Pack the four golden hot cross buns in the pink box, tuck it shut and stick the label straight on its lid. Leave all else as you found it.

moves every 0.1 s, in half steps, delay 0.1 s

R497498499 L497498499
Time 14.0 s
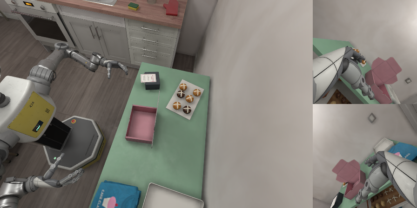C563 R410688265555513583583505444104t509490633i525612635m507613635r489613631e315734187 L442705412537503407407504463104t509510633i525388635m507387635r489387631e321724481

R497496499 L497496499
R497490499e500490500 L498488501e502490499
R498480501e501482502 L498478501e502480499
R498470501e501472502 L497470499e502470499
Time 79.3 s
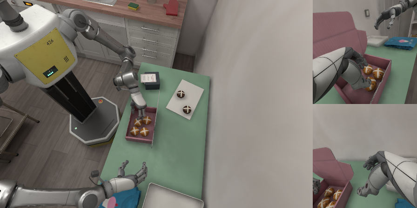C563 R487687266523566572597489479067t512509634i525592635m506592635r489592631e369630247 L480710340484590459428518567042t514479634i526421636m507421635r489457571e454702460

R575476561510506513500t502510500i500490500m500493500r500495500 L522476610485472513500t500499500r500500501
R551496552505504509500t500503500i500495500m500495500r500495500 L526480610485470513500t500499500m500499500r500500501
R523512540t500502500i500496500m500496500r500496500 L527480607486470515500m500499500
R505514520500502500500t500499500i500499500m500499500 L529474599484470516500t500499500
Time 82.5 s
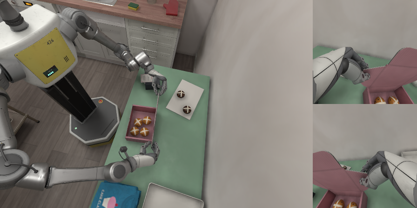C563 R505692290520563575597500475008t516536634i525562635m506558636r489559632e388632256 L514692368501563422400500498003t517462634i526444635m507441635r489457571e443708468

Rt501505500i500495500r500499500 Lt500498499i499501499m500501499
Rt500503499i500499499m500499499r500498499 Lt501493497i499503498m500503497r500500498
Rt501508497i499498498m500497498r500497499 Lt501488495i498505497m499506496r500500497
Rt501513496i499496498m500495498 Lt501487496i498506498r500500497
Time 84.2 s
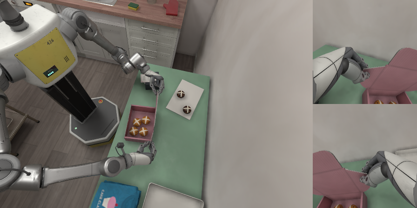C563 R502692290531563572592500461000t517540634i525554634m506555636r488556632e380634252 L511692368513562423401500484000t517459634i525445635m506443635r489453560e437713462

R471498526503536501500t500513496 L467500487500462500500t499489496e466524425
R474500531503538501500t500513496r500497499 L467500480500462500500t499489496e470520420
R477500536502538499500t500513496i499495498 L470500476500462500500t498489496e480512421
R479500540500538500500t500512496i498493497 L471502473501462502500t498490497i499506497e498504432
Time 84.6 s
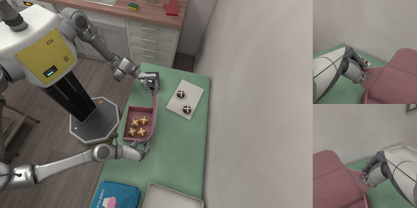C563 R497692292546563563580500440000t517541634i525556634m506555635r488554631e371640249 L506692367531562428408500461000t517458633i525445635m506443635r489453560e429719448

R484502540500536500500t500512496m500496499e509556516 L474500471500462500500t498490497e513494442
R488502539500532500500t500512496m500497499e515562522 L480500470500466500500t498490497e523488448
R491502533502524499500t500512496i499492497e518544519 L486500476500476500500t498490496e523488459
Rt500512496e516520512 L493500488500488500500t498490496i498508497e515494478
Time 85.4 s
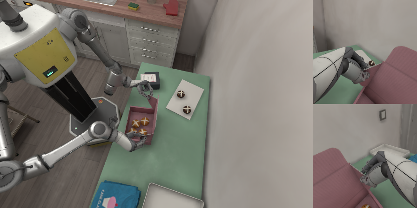C563 R493692298566562542553500416000t517540634i524558635m506554635r488553631e372653252 L500692361554562444428501431000t517459633i525443635m506445634r489453560e431718434

R477506513t500501500i500499500m500499500e482524501 L477506488500500500500t500501500i500501500m500500499
R473508518500494500500t500499500i500501500m500501500r500501500e479532503 L469506479500498500500i500499500m500499500
R481504523 L472504472
R493502527t500500499i500499499m500501499r500502500 L480502470t500500499i500500499m500499500
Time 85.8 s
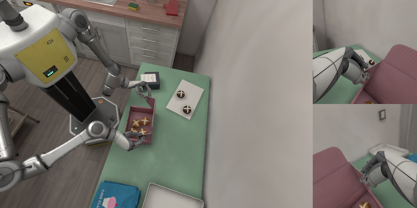C563 R490693300566562543554500416003t517539635i525560636m506556636r488553630e369656252 L497693359555562444428501430002t517461634i526441636m506444634r489453560e429718432

R498502529t500500499i500499499r500502500 L487500470t500501500i500501499m500498500
R499502526t500497499i499501499m500504499r500506500 L491500473t499504499i499499498m500494500r500500501
R500502523t499494500i499504499m500512500r500509500 L491500477t499508500i499494498m500489501r500502505
R501502518501498502500t499492499i499504498m500513500r500510500 L495500484t499508500i499496497m500490501r500501505
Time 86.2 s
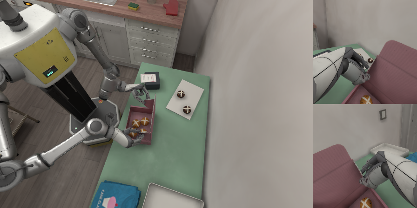C563 R488693303566562543555500416011t516535634i525567636m506558635r488556630e369658253 L494693354556562445429501429012t516465634i526433637m506441634r489453560e427718426

Rt499494500i500503499r500510501 Lr500501506
Rt500499500i500501499m500503500r500507501 Lt500501501m501497501r500501505
Rt500503500 Lt500498500i500504499r500502505
Lt501496500i500505499
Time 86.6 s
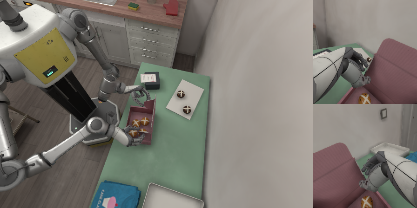C563 R488693305565562543555500416027t515528634i524572635m506570635r488569631e370658253 L493693351555562444429501430027t515472634i525426635m506431635r489455568e427718425

R497500502t500498500i500503500m500504500r500505500 L498500504i500506500r500501502
R486504496500494500500t499493500i501507500m500508500r500508500 L491504517501506502500i499507500e502502524
R479508487500490500500t498490500i501511500m500510500r500511500 L488508530501510502500i499507500e498506545
R480504473498486501500t498489500i500513499m500511500r500511500 L493506543500516500500i499506499e499508563
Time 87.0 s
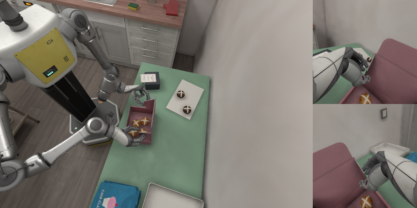C563 R487693304565562544556500417032t515528634i525577635m506574635r488574631e369658253 L493693353554562444428500431023t515468634i526428635m507431636r489457571e427718427

R480500458498482501500t498491500i500512499m500509500r500509500 L497502555500520500500e499508574
R473498446500476500500i500507500 L493500564500524500500e496504593
R467490443497474499500i500499501 L480500565502526499500i500501500e490500598
R484462449486474496500i500496501 L459500545512524497500i501498501e493496576
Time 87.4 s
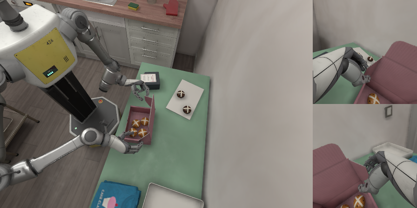C563 R483694297558563552566500425057t513516634i525592634m506586635r488586631e359653248 L491694363546563437419500441020t515468634i525433634m507431636r489457571e426720443

R509434460475474493500i500496501 L444502519524522493500i501497501e502494540
R536426474471476494500 L443508498528522493500e510494517
R553434488469478495500i500499500 L452516484528522493500
R567438500468476493500 L461522472530522492500
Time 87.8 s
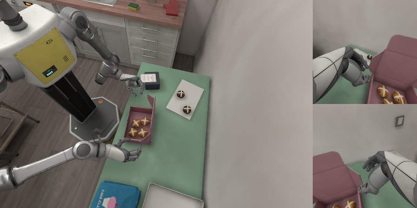C563 R483684288551568553579488440056t513515634i525587635m506587635r488587631e357639244 L480695368538570439410510457021t516468634i526431635m507431636r489457571e425719454

R571440507468476493500 L467526463530522492500
R573438511468478493500 L469528455528522493500e528492477
R573440511468478493500 L474530451528522493500e531492473
R573440511468476493500 L474532448528522493500e530492469
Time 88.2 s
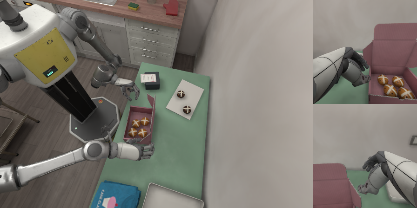C563 R498672288546577544587472459056t513515634i525587635m506587635r488587631e371625247 L473701361533580449406523474021t516468634i526431635m507431636r489457571e429718451

R572442516470478492500 L474532448528522493500
R570444533470478492500 L475532450528522493500
R563454556473480493500 L475534452527522494500
R542472584482488497500 L479538459522520494500e520492475
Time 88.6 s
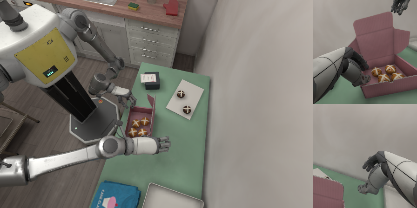C563 R512662290544583536590462478056t513515634i525587635m506587635r488587631e385612255 L469708351531586461405531492021t516468634i526431635m507431636r489457571e434717444

R520494606492496498500e551492535 L486540469516514495500e515492487
R508504613 L495544484511508498500e506496499
R501506606 L500542493e499500510
R500506583 L502540499
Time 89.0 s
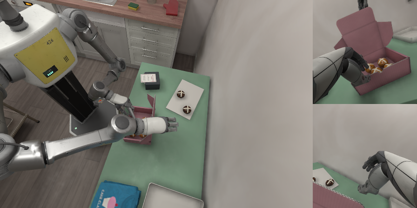C563 R520658310543585529590458490056t513515634i525587635m506587635r488587631e396608263 L465718343531591471407535509021t516468634i526431635m507431636r489457571e436715440

R500504560 L503532501
R499502531 L501518502
hold
L498500501
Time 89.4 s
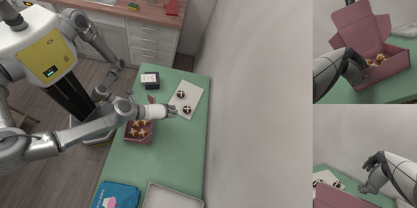C563 R520660324543585529590458490056t513515634i525587635m506587635r488587631e401609267 L466725343530591471407534510021t516468634i526431635m507431636r489457571e435716443

hold
hold
R495498503 Lt500501500m500501500
R479500508 Lt500497500i500504500m500504500
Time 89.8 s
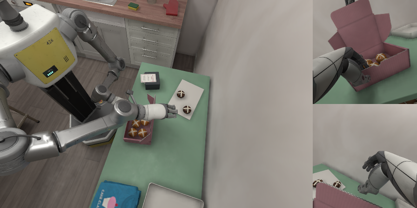C563 R520660323543585530590458490056t513515634i525587635m506587635r488587631e401609267 L466725343530591471407534510021t516468634i526431635m507431636r489457571e435716443

R459504512 Lt501496500i500505500m500506500
R446506518 L496496500i500505500m500506500
R442506520 Lt501497501i500505500m500506500
R445508520e479502484 Lt500497501i500505500m500506500
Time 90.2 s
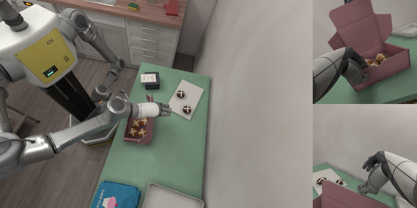C563 R512661326544585530590458490055t513515634i525587635m506587635r488587631e397610263 L466725343530591471407534510012t516464634i526436636m507437636r489457571e435716443

R446510518t500499500 Lt501496500i500506500m500506500
R449512516 L499502503t501494500i500506500m500505500
R450514510 Lt501494500i500505500
R452516509 L498502501t500499499i499502499m500502499
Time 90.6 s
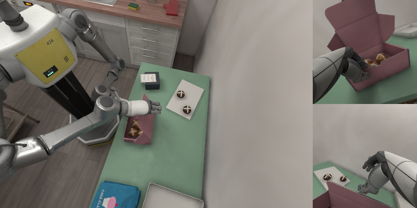C563 R502663329544585529590457490055t513516634i525587635m506587635r488587631e392611260 L466725343530591471407534510002t517461635i526442636m507443636r489457571e435716443

R454518508t500498500 Lt501494497i498505498m499505497r500500499
R460526507e487518489 Lt501487495i498507497m499508496r500500497
R466532506 Lt502483494i498509497m499509496
R472538504 Lt502482494i499507497m499507497r500500497
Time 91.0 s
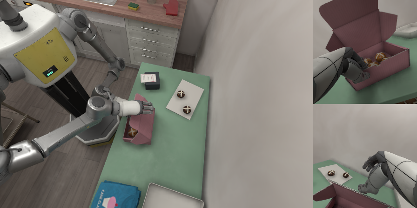C563 R492667330543585530590458490054t513517634i525587635m506587635r488587631e388614256 L466725343530591471407534510000t517460634i525444635m507446635r489457569e435716443

R479542503t499496500 Lt502482493r500500497
R486546504 Lt501483494r500500497
R492550502 Lt501483494i498507497m499507496r500500497
R498550504t498489501 Lt501484494r500499497
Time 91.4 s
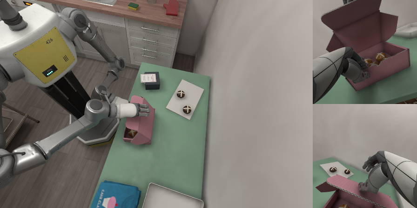C563 R488675330543585529590458490047t514524633i525587635m506587635r488587631e386621255 L466725343530591471407534509000t517459634i526444635m506445636r489457565e435716443

R500550504t497483501e507542505 Lt501484495r500499497
R506548503t497481501 Lt501484495
R510536501t497482501 Lt501485494r500499498
R502500499t498490500 Lt500485494i497509496
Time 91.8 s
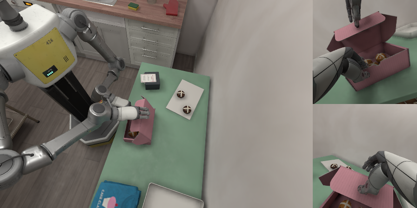C563 R489684331543585530590458490060t512511634i525587635m506587635r488587631e387628255 L466725343530591471407534510000t517458634i526443636m506444636r489456562e435716443

R495464499t499496500 Lt500485494r500499499
R501436495t500501500 Lt500485495i498508497r500498499
R516428488t500503500e500440500 Lt500485495
R521436488t501505500e502442503 Lt500485495
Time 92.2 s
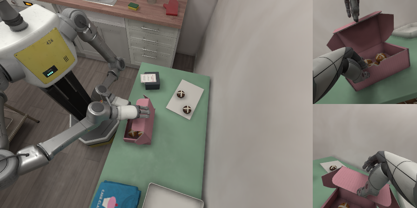C563 R489676329543585530590458490065t511506634i525587635m506587635r488587631e386625255 L466725343530591471407534510000t517458634i526443635m506445635r489454560e435716443

R520454491t501506500e503458505 Lt500485494e504498500
R511474496t501505500 Lt500485494
Rt501504500 Lt500485494
Rt500503500 Lt499484495
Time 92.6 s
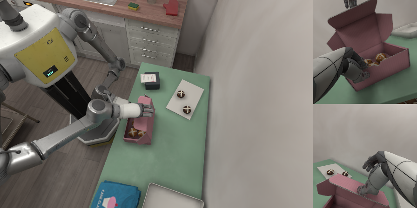C563 R493668327543585530590458490058t512513634i525587635m506587635r488587631e387615255 L466725343530591471407534510000t517458634i526443635m506445635r489453560e435716443

Lt499485495
Lt499485495
Lt499485494
R497498499500498500500 Lt499489496i498506498m500506497
R496498486502496499500 Lt500497499i500502499m500502499
